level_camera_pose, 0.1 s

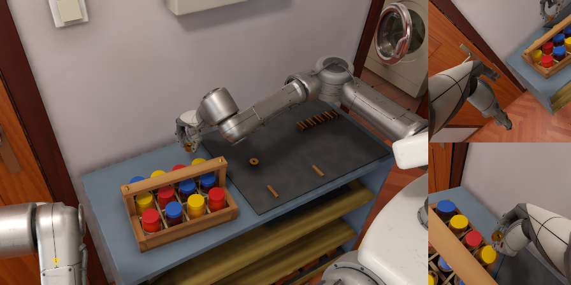R -62 773 828, 0 100 0, -66 0 75, 23, tips 15 32 134, 26 71 135, 7 71 135, -11 47 60. L -316 679 426, 0 100 0, 35 0 -94, 104, tips 9 10 133, 26 -112 135, 7 -113 135, -11 -43 71. Base. Camera 944, 1 68 74, 100 -2 0
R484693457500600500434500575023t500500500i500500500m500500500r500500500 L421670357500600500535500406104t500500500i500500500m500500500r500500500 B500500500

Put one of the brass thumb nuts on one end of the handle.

R474689448500600500431500572008t499515496i499492498m500492497
